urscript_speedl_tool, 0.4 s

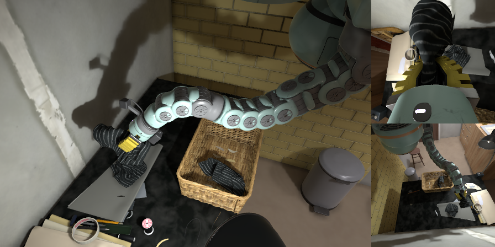R -179 572 501, -68 73 -3, 12 16 98, 3. Camera 818, 0 70 71, 100 0 0

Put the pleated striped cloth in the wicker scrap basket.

speedl(in_tool([-0.077, 0.063, -0.098, -0.04, 0.07, 0.27]), a=5)
rq_move(242)
